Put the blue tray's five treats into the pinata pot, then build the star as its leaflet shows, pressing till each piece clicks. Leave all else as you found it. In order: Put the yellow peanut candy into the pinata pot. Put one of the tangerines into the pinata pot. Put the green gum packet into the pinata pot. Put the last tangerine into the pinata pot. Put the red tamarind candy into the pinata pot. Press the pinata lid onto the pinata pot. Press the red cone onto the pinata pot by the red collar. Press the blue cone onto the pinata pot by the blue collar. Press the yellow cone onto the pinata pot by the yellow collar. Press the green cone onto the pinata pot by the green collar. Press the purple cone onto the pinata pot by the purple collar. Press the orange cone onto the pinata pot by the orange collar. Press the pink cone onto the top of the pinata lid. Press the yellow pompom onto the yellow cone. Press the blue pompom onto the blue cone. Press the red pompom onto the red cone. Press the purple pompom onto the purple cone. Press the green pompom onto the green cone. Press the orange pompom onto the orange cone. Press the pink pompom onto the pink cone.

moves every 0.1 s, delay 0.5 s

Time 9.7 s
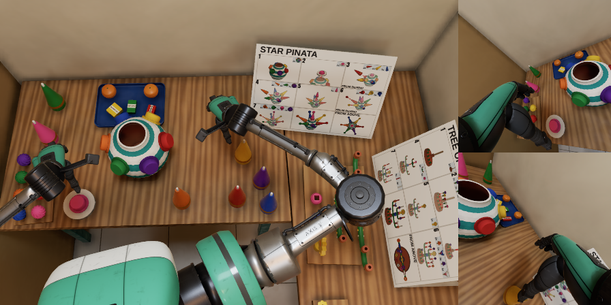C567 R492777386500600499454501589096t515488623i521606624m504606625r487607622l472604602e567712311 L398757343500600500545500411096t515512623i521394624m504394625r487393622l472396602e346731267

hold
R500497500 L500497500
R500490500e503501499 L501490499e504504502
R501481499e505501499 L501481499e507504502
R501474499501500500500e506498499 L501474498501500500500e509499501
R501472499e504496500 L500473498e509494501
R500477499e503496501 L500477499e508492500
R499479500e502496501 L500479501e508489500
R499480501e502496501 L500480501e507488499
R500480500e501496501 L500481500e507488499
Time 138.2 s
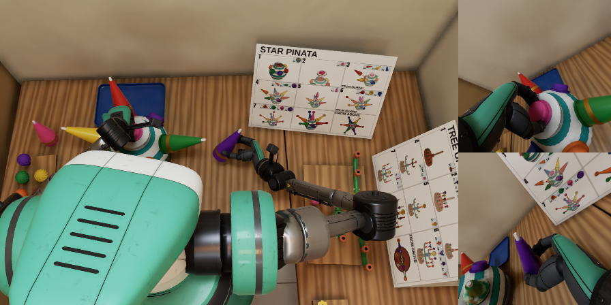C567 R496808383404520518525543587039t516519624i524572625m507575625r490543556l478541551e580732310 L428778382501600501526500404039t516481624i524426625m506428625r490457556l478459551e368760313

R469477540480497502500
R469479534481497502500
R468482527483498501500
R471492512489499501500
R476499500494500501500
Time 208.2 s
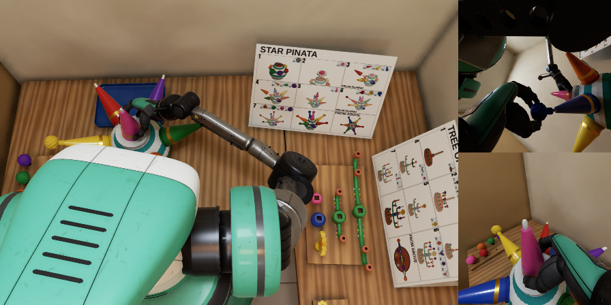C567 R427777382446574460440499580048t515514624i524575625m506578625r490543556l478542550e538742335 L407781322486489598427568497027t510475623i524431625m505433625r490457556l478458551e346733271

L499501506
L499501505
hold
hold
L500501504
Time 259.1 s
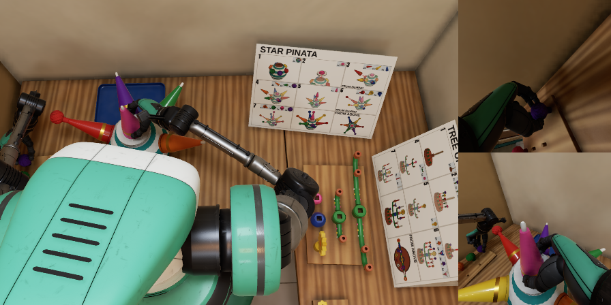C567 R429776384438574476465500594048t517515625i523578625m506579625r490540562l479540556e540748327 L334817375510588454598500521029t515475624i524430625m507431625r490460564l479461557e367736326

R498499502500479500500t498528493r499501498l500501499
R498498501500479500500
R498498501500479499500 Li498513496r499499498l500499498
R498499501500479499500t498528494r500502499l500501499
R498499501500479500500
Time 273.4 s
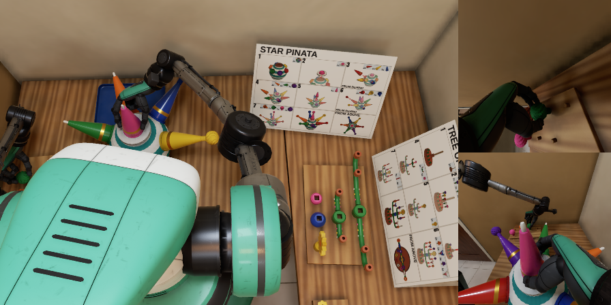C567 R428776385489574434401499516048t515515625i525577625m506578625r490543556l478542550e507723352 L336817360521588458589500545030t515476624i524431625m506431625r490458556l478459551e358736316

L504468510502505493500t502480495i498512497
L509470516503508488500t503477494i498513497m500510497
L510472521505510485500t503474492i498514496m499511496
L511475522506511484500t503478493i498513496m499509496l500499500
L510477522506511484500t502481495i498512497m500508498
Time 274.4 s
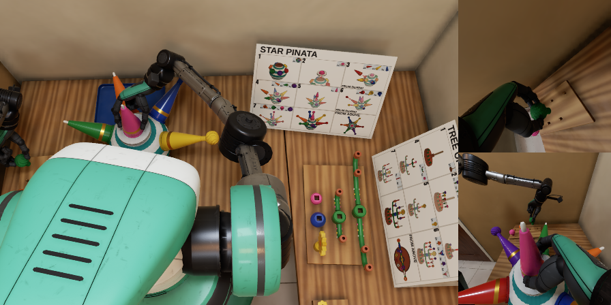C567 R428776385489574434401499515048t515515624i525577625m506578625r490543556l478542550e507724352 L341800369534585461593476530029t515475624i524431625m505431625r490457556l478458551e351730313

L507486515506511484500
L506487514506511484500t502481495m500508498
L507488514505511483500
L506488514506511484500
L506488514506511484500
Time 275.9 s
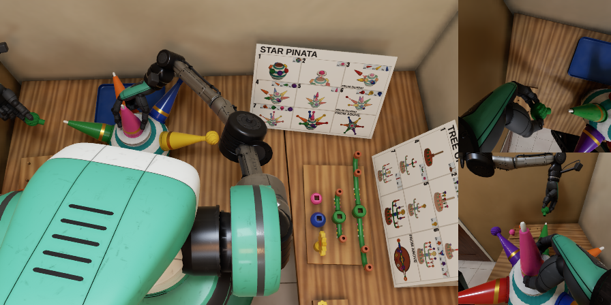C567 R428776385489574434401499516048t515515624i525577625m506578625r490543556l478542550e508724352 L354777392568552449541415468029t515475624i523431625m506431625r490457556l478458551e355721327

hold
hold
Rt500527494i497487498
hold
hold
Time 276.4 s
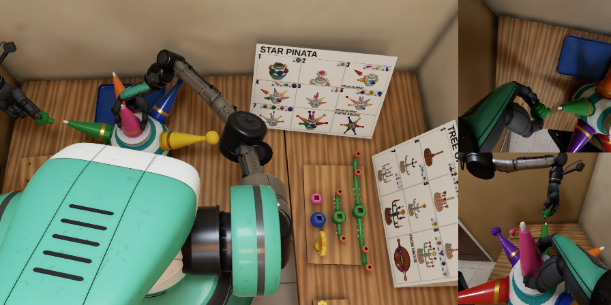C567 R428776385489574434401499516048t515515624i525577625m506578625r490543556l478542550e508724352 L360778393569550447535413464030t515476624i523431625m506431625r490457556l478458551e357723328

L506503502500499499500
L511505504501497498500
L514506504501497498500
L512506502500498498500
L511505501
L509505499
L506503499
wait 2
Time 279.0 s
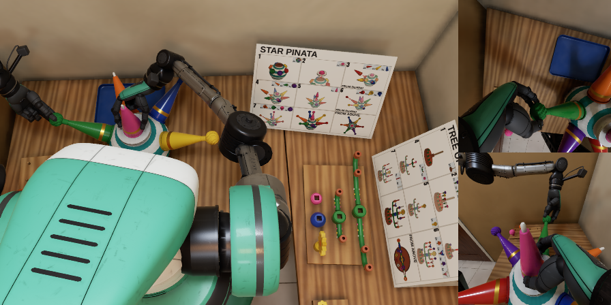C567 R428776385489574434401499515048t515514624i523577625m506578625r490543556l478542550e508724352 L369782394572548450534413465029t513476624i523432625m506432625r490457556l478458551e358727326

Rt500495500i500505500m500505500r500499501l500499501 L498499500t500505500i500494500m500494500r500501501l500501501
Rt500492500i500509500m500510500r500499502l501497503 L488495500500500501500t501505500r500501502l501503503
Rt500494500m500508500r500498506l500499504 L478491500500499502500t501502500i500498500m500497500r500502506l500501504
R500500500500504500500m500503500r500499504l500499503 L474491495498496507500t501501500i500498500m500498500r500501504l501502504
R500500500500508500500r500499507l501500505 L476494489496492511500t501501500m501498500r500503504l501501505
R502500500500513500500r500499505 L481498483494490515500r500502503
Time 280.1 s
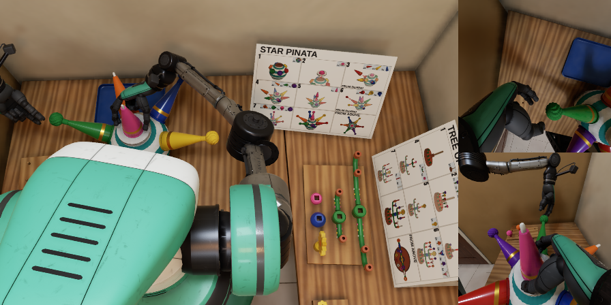C567 R428775385485574435403500523070t515504625i524589626m506589625r490541563l479539557e512724352 L358779391570554453546416471045t514483624i524423625m506423625r490461562l479461557e355725325

R502500499500520500500e528496495 L489507478494490516500r500500501
R502500499500520500500 L489508477493490516500
R502500499501520500500 L490510476493489516500
R502500499500520500500 L490512475493489516500t500501500i500499500m500499500
R502499499500520501500 L490515473494489516500
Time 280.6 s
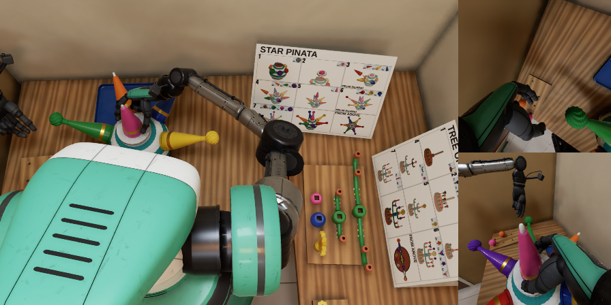C567 R428775385464574443415500553069t515505625i524589626m506589625r490540566l479539559e529728348 L352781382561568459572431492048t515485624i524421625m506421625r490460565l479461559e348724315

R501500498500520501500 L489517472494489516500
R500499498500520500500 L490519471494489516500
R501500498500520500500 L490520470493489516500
R501500499500519500500 L490520470493490516500
R501501500500517500500 L490520471494490515500
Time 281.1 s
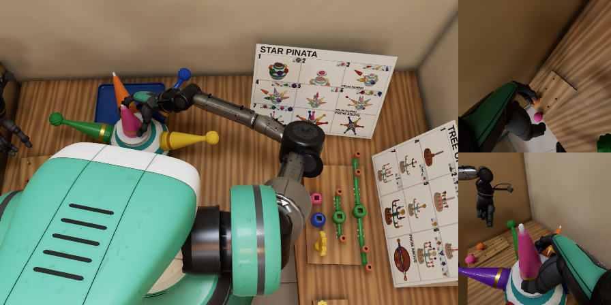C567 R428775386447575459439500579069t515505625i524589626m506589625r490540566l479539559e541725346 L346786370547579461588454513049t515485624i524421625m506421625r490460566l479461559e344723308

R500500500500513500500 L492518474495491514500
R500500500500510500500 L493515478496492512500
L495511484497494509500
R501500500500502500500 L497508489497496505500
L498504494498498503500
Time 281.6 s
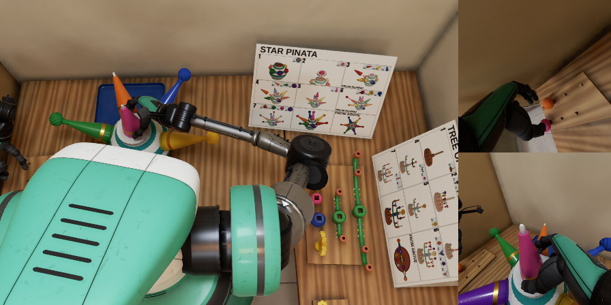C567 R428775386436574479469500595069t515505625i524589626m506589625r490540566l479539559e546731340 L340796355531586460592483534050t515486624i524421625m506420625r490460566l479461559e343724302

L499501498
R500500500
hold
hold
R500501496 L501508499
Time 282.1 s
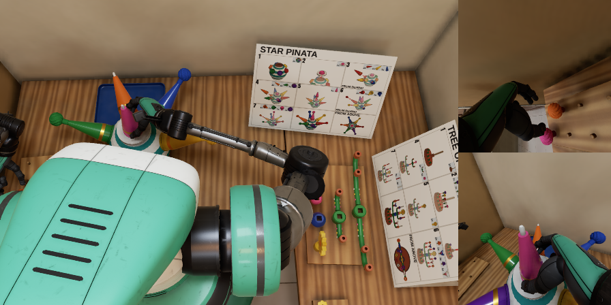C567 R428775386434574487481500598069t515505625i524589626m506589625r490540566l479539559e544737336 L337803346522588458589499545050t515486624i524421625m506420625r490460566l479461559e344727299

R501502493t500501500i500498500m500497500 L502518499
Rt500504500i500496500m500495500 L502526498501500499500
Ri500496500m500495500 L501528499t500497500i500502500m500502500
Rt500503500i500496500m500495500 L500524499t500495500i500505500m500505500
Rt500503500i500495500m500495500 L500517500
Rt500503500i500495500m500495500 L500509500t500496500i500504500m500504500
Rt500504500i500495500m500498500 Lt500496500i500504500m500504500
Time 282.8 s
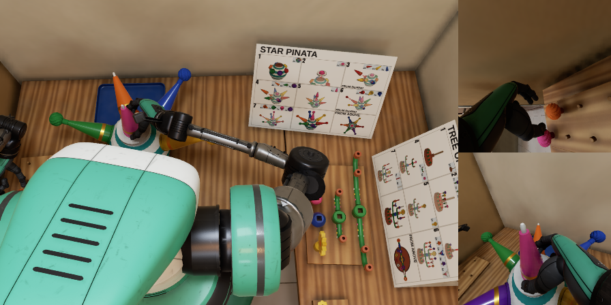C567 R429776385434574487481500598068t515505625i524588626m506588625r490540566l479539559e545737335 L337806345521588457589500545050t515486624i524421625m506420625r490460566l479461559e345729300

Rt500504500i500495500m500500499 L501500500i500504500m500504500
Rt500504500i500495500m500501500 Lt500497500i500504500m500504500
Ri500498500m500497500 Lt500497500i500504500m500504500
Rt501513499i499493499m500492499r500500498l500500498 Lt500501500i500504500m500505500
R500499499500498500500t501522496i499488498m500488497r500500497 Lt500495499i500501499m500502499
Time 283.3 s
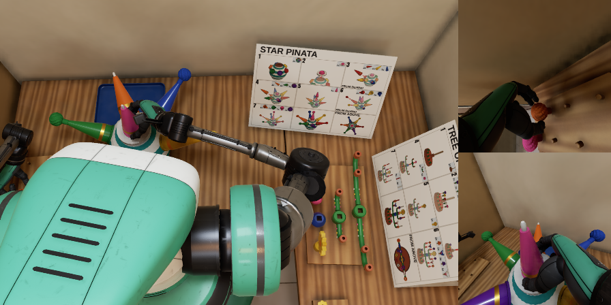C567 R429776385434574487481500598055t515510625i524581626m506581626r490540566l479539559e545738335 L337817345522588458589499546040t515481624i524426625m506425625r490460566l479461559e348733302

R500499499500495500500t502525495i499486498m500487497r500500497l501500497 Lt501485497i499505499m500505498r500499498l500499498
R499499500500492500500t502526494i498484497m500485496r500500497 Lt502475493i499509497m500508496r500500497l501500497
R499499500500488500500r500500497l501501498 Lt502475493i499511497m500510496r500500497l501500497
R498499499500484500500t500526494m500486497r500500497l500500498 Li498513497m500512496r500500497l501499497
R499498499499481500500r500500497l500500498 Li498513497r500500497l501500498
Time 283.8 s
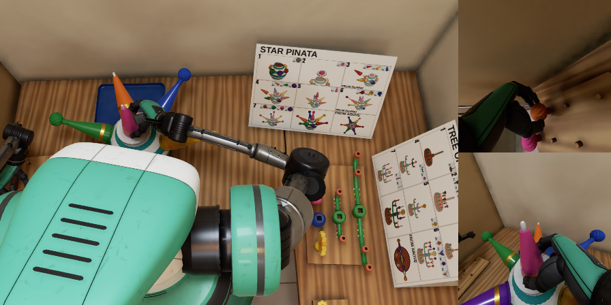C567 R429776385434574487481500598051t515514625i524578626m506580626r490540566l479539559e545737335 L337817345522588458589499545033t515479624i524430625m506431625r490460566l479461559e348733302

R500498501499480500500 Lr500500497l500500498
R501498502500480500500t499527494r500501497l500501498 Lt502476493r500500497l500500498
R500499503500480500500
R499499502500480499500 Lr500499498l500499498
R498499500499480499500i499487498m500488498r499501499l500501498
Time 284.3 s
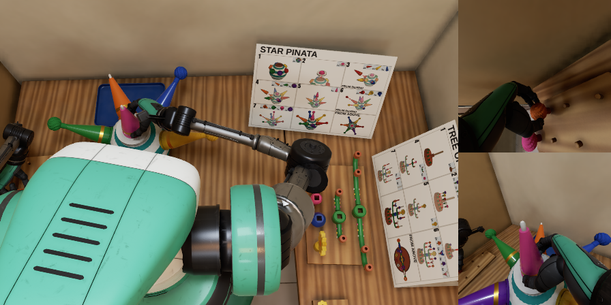C567 R428776384437574477465500594048t517514625i523577625m506578625r490540561l479540555e546732340 L337817345522588458589499545029t515475624i524431625m506431625r490460562l479460556e348733302

R497499498499479500500
R497499498499479500500 Lr499499499l500499499
R498499498500479500500t499528494r500502499
R498499499500479500500
R498499499500479500500 Lr500499499
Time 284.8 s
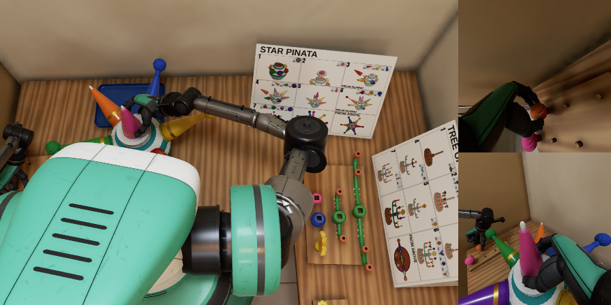C567 R428776384449575458436500577048t517514625i523577625m506577625r490541557l479541552e542722348 L337817345522588459589499545029t515476624i524431625m506431625r491460558l479460553e349733302

R498499499500479499500
R498499499500479499500
R498499499500481499500t498527494m501488497
R498499499499484499500
R498499499500488499500
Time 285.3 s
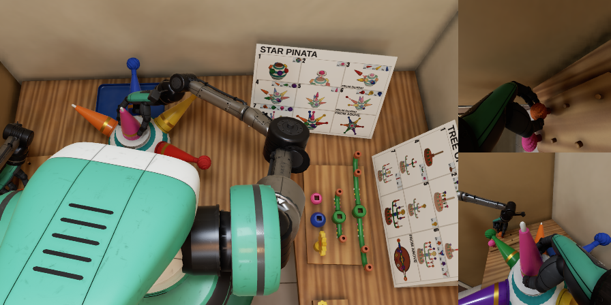C567 R428776383466574442414500550048t516514625i523577625m505578625r490543556l478541551e531726349 L337817345522588459589499545029t515476624i524431625m506431625r490459557l478458551e348733302

R499499499500492500500
R500502499500499500500
R501504499500504500500
R502504499500505499500
hold
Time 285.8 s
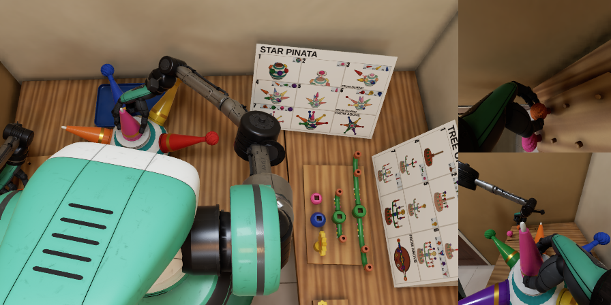C567 R427776382486574434402500520048t516514625i523577625m506578625r490543556l478541551e514724352 L337817345522588458589499545029t515476624i524431625m506431625r490458556l478458551e348733302

hold
hold
hold
L500488501t503472490i498514496m499513495r500499499
L501476503501502499500t503471490m499514495
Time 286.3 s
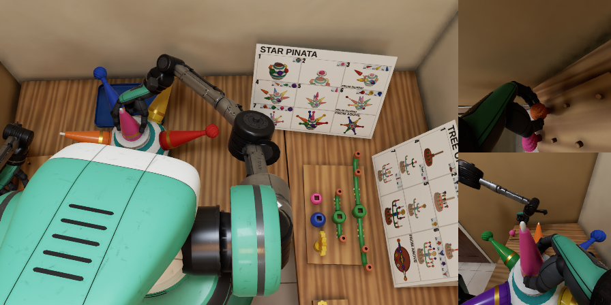C567 R427776382487574434402500518048t514514624i524577625m506578625r490543556l478541551e513724352 L337817345522588459589499545029t515476624i524431625m506431625r490458556l478458551e348733302

L504469510503505495500i498515496
L507470518505508490500
L509472524506509487500
Rt501527494 L510475526507510486500e493486502
L510477526507511486500
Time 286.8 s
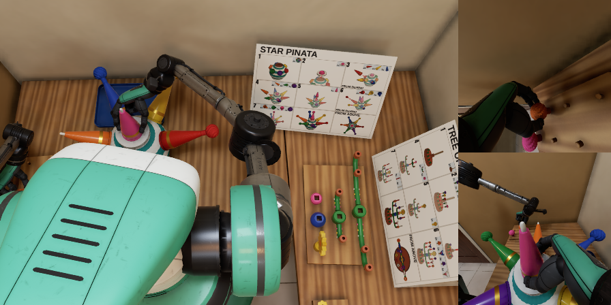C567 R427776382487574434402500519048t514514624i524577625m507578625r490543556l478541551e513724352 L337816345522588459589499545029t515475624i524431625m506431625r490458556l478458551e348733301

L510477526508512486500
L510479525508511486500
L509479524508511486500
L508480523508511486500
Rt502527495m499487497 L508481521508511486500
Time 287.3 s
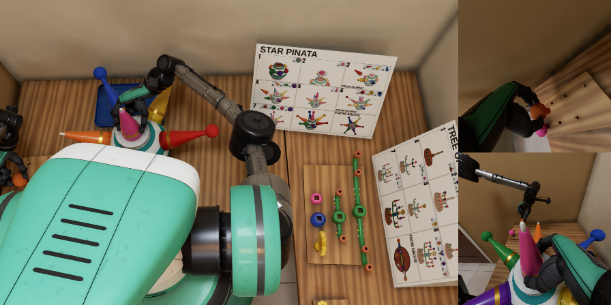C567 R427776382487574434402500519048t514514624i524577625m507578625r490543556l478541551e513724352 L341801354531588463593481532029t515475624i523431625m505431625r490457556l478458551e343726300

L507484519508511486500
L506485517508511486500
L505486515508511486500
L505487513508511487500
L504489511508511487500
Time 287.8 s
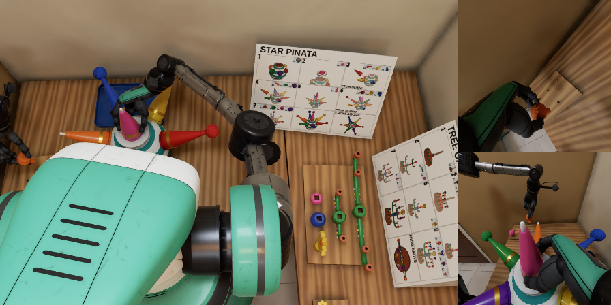C567 R427776382487574434402500519048t514514624i524577625m507578625r490543556l478541551e513724352 L347790367545583467589456509029t515475624i523431625m505431625r490457556l478458551e342722301

L503490509508512486500
L502492508508512486500
L502492507508511486500
Rt503527494 L502493507508511486500
L502493506507511487500
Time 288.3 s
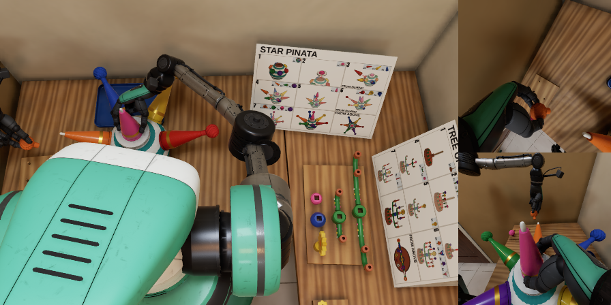C567 R427776382487574434402500519048t514514624i524577625m506578625r490543556l478541551e513724352 L350782375557575467575436485029t515475624i523431625m505431625r490457556l478458551e341720302

L505495506507510488500
L509497505506508489500
L515502503504505493500
L517505502502503497500t502472490
L512505501
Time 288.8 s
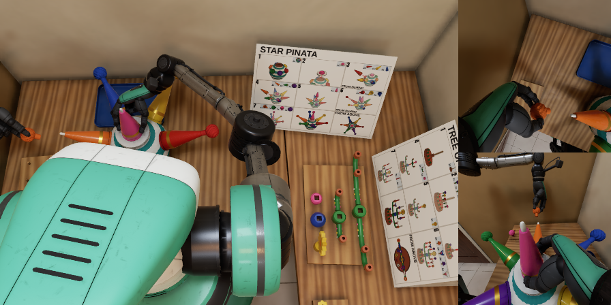C567 R427776382487574434402500519048t514514624i524577625m506578625r490543556l478541551e513724352 L352777379567564464553424462029t515475624i523431625m505431625r490457556l478458551e341721302

hold
hold
hold
hold
L506503501501498498500
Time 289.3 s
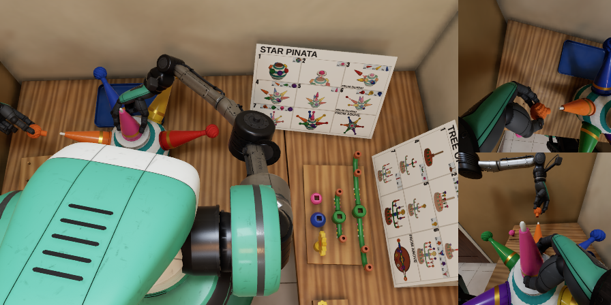C567 R427776382487574434402500518048t515514624i524577625m506578625r490543556l478541551e513724352 L358777381572557460535421450029t515475624i523431625m505431625r490457556l478458551e343723304

L512506502502496496500
L515507502501496496500
L513506502501497498500
L512505501
L510505500
L506503500
hold
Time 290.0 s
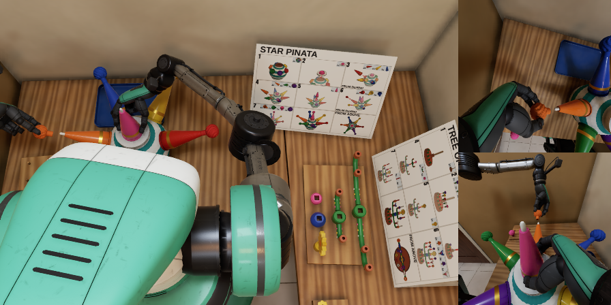C567 R427776382487574434402500519048t515514624i524577625m506578625r490543556l478541551e513724352 L361779382574555463534421450029t515475624i524431625m505431625r490457556l478458551e343725303

hold
L504501500
L508503500
L510504500
Rt504527495i498486498 L511505500
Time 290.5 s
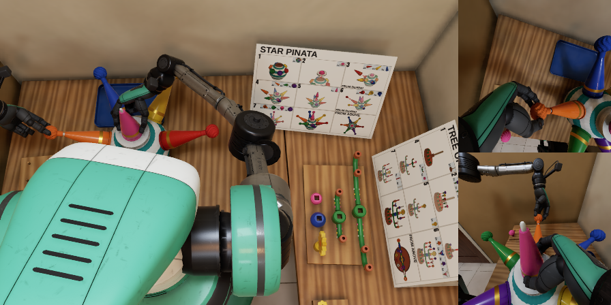C567 R427776382487574434402500519048t515514624i524577625m506578625r490543556l478541551e513724352 L367781382576554465534420450029t515475624i524431625m505431625r490457556l478458551e344727302

L511505499
hold
R501504499 L510504499
hold
Rt503521497i499490498m500491498 L509504499
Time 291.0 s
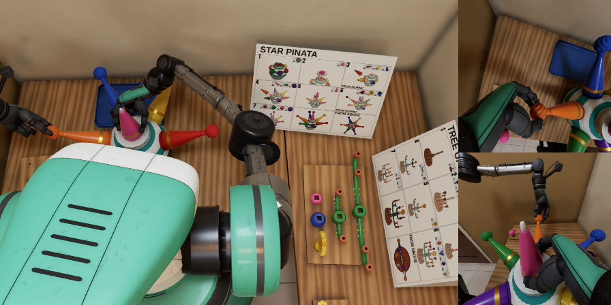C567 R427776382488574434402500518049t515514624i524577625m506578625r490543556l478541551e513724352 L368782382576555466535421450029t514475624i523431625m505431625r490457556l478458551e344727302

R501501499t501507500i500497500m500497500 L505502498
R501499499t500499500i500501500m500501500 L502501498t503477494i499511498m501510497
R501498499t500499500i500502500m500501500 L501500498t501492498i500504499m500504499
Rt500499500i500502500m500502500 L500500498t499500500i500499500m499500500
Rt500498500i500502500m500502500 L501500498500500500500t499501500m499499500
R501498501t500495500i500506500m500505500r500499501l500499501e501496502 L501500499t499501500i499498500m500498500
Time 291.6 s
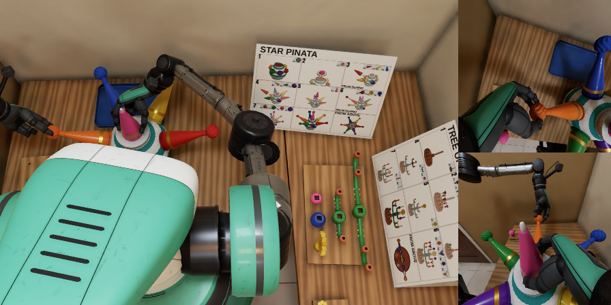C567 R427776382488574434402500518049t515513624i524576626m506577625r490543556l478541551e513724352 L368782383576555466535421450029t513476623i523431625m505431625r490457556l478458551e345727302

R502492507t500497500m500505500r500499502 Lt500502500i500498500m500498500
R504483515t501499500r500498506l501498505 L498499500t500506500i500495500m500495500r500501501l500501501
R509475523501501500500i499501500m500501500r500499504l501499504 L489495499t501505500i500495500m501495500r500501502l500501504
R517473527503503499500i499501500r500497504 L480491498500500502500t501502500i500497500m501497500r500502506l500501503
R533483523506507496500r500498503l500501503 L480493494499499508500t501501500i500499500m501498500r500501504l501501506e491486495
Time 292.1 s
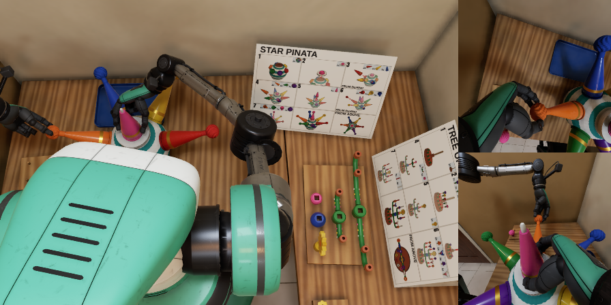C567 R427775382488574434402500519054t515511625i524579626m506581625r490543556l478541551e514724352 L368782382576554465534420450033t513478624i524429625m505430625r490457556l478458551e344727302

R547495515508511493500t500498500i500502500m500502500r500499503l500500503 L487497489498499513500i500499500m501498500
R556504510510513492500e566494493 L496502485498499517500r500500502l501501504
R557506508510513493500t500497500i500503500m500502500r500500502l500500502e562492489 L502504484498499519500t501502500i500498500m500498500
R556506507510513493500r500501502l500500501 L504506484497499519500m500499500r500500502
R555507506510512492500i500502500m500502500 L504508485497499519500m500499500r500500502
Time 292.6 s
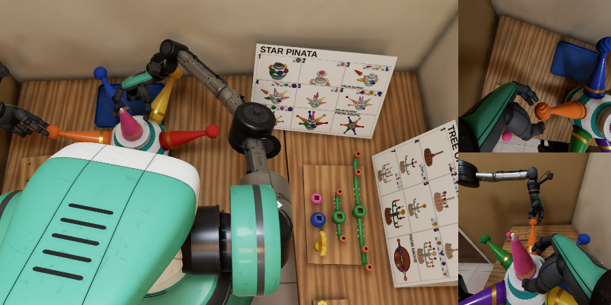C567 R431767390487575436402501521062t515508624i524585626m506586625r490541561l479540555e513718355 L364780382576555465535421450044t514483624i523424625m505425625r490459559l478460554e344726301

R554505506511512492500t500499500l501499501 L503508484497499519500r500500502
R555505505511512492500t500499500i500501500 L502509482497499519500t500501501m500499500r500500502
R556504503511512493500e542487474 L502510478497499519500r500500502
R556504502511511493500e539486471 L501512475497498519500i500499500
R556503502511511493500e535487470 L500513472497498519500
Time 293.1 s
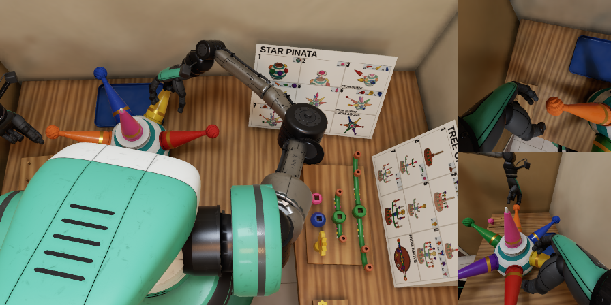C567 R457768397485587452409507542067t515506625i523588626m506588625r490539565l478540559e543714351 L361782375558573464557432454047t515484624i523422625m506422625r490459563l479461559e339719296

R555503501511511493500e532487468 L498514470497498519500
R555502500511511494500 L496516466496497519500
R553502499511510494500 L495517463496497519500
R547502500510509495500 L494518460497497519500
R538501500508507495500 L494519458497497518500
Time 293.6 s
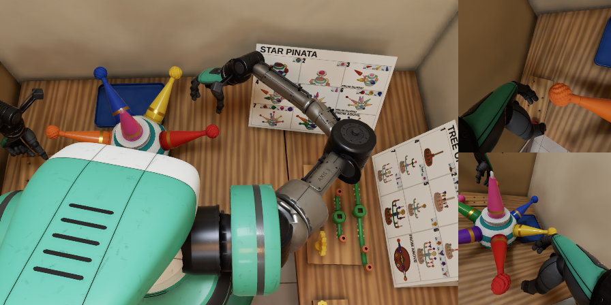C567 R485771400489596473422508562070t515505625i524589626m506589625r490540566l479539560e566709338 L361787365532587462578453458049t515486625i523421625m506421625r490460566l479461559e337716293

R527501500506505496500 L493518461497497516500
R518501500504504497500 L493516466498497513500
R510501500 L494512475498497510500
L496508483499498507500
L499504491
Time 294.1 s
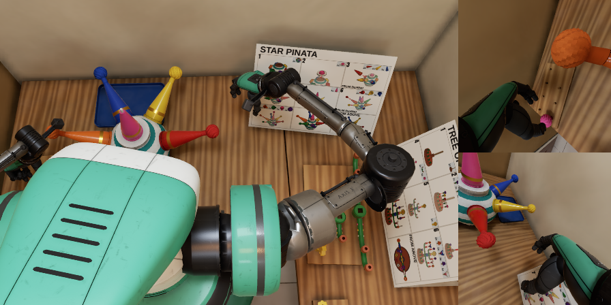C567 R512773401496600494435503576070t515505625i523589626m506589625r490540566l479539560e580703321 L357796348504591458591480464050t515486625i523421625m506421625r490459566l479461559e337716290

L500501496499500501500
L500500500
hold
hold
hold
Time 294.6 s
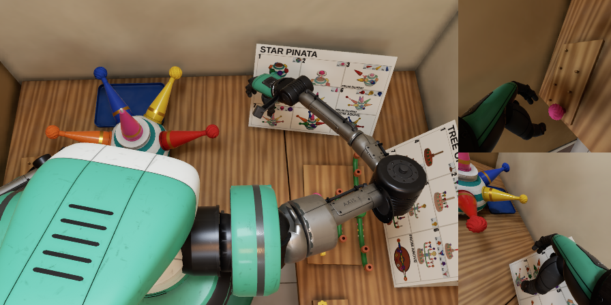C567 R521773401500600500440500580070t515505625i523589626m506589625r490540566l479539560e582702316 L354803332487589456595499469050t515486625i523421625m506421625r490459566l479461559e338719287

L501508500
L502518500
L502526500501500500500
L501528501t500497500i500503500m500503500
L501524500t500495500i500505500m500505500
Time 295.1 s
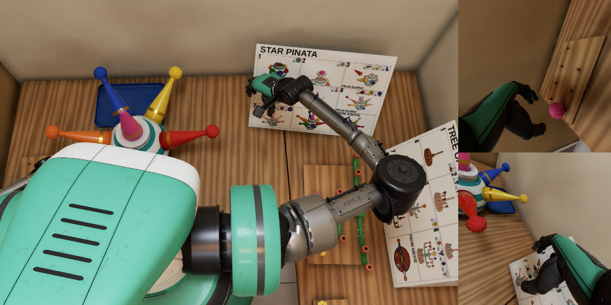C567 R521773402500600500440500580070t515505625i523589626m506589625r490540566l479539560e582702316 L354803331486588455595500469050t515486625i523421625m506421625r490459566l479461559e338719286

L501517500t500495500m500505500
R500499500 L500509500t500495500i500505500m500505500
Lt500495499i500505500m500505500
Lt500495499i500504500m500505500
R500500500 Lt500496500i500505500m500505500
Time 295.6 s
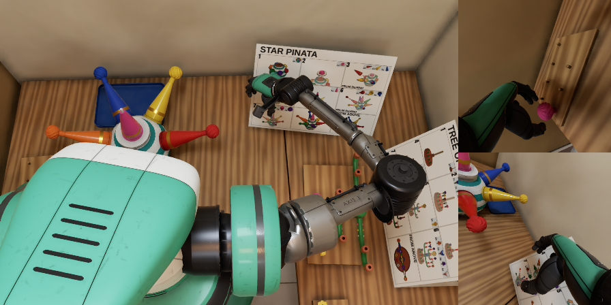C567 R521773402500600500440500580070t515505625i523589626m506589625r490540566l479539560e582702316 L354814332486588455595500470047t515484625i523422625m506423625r490459566l479461559e341725286

Lt500496499i500502499m500502499
Lt501484496i499507498m500507497r500500498l500500498
Lt502472492i499512497m500511496r500500497
Lt503470490i498514496m499514495l501500497
Lt503471490i498515496m499515495r500500497
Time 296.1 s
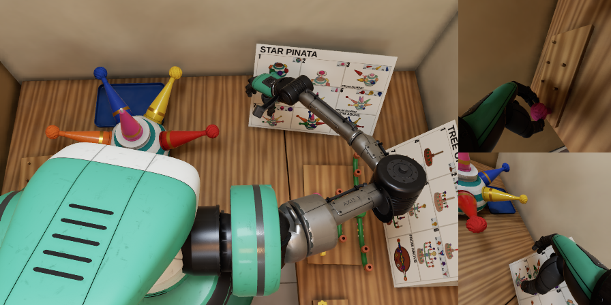C567 R521773402500600500440500580070t515505625i523589626m506589625r490540566l479539560e582702316 L354817332486589456595500469033t515478624i523429625m506430625r490459566l479461559e342728287

Li498516496m499516494r500500497l501499497
Lt502471490
L500497500r499500497l500500498
L501487501500501500500l500500498
L504476504500503500500r500499497l500500498
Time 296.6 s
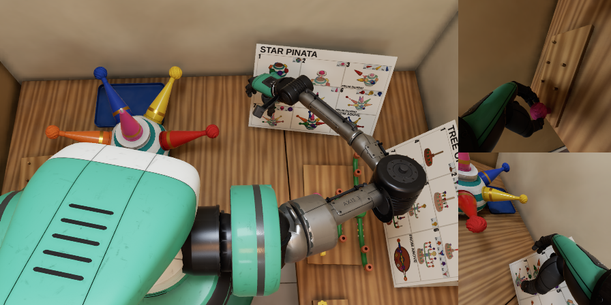C567 R521773402500600500440500580070t515505625i523589626m506589625r490540566l479539560e582702316 L354817332486589456595500469029t516475624i523430625m506431625r490460563l479461557e342728287

L512468513500507499500
L521465522500512499500r500499498l500499499
L528465529499516498500e501500514
L532466532499519498500
L534467534500520497500r500499499l500499499
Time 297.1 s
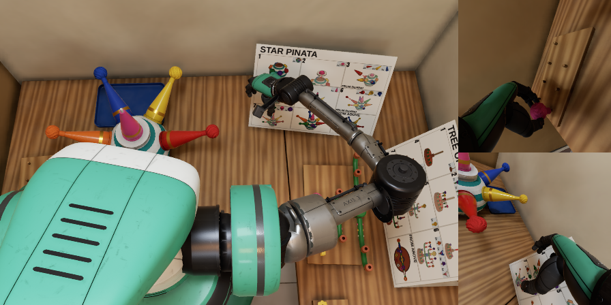C567 R521773402500600500440500580070t515505625i523589626m506589625r490540566l479539560e582702316 L355814332486589456595500469029t516475624i523431625m506431625r490460559l479460553e342727286

L534467534500520497500
L534467534500520497500
L534467534500520497500
L533468534500520497500
L533467533500520497500
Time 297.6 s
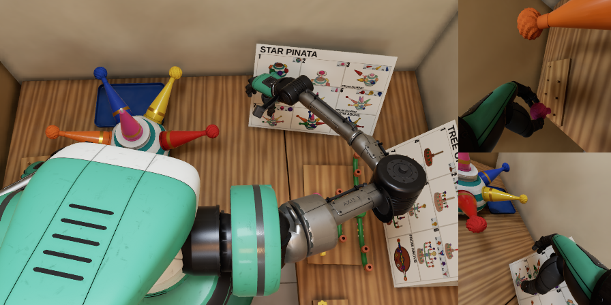C567 R521773402500600500440500580070t515505625i523589626m506589625r490540566l479539560e582702316 L367796345477589460584497446029t516475624i523431625m506431625r490459557l479459552e341725291

L534466530500520498500
L534465528501520498500e512500528
L534463525501520499500e512498528
L534462522501520499500e514497528
L536460518501520500500e515496528
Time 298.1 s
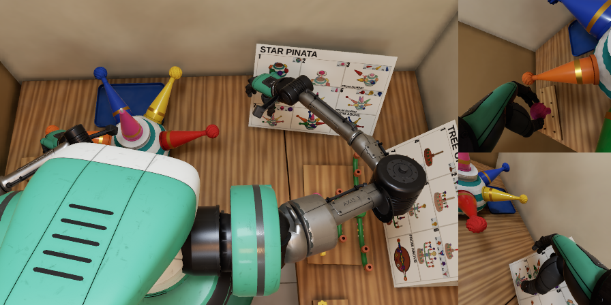C567 R521773402500600500440500580070t515505625i523589626m506589625r490540566l479539560e582702316 L383780362469590470560494420029t516475624i523431625m506431625r490458556l478458551e346730302

L536459515502519501500e513488530
L536457511502519501500e510477533
L536456508502519501500e508470533
L536456505503520502500e511468532
L536456504503520502500e513470529
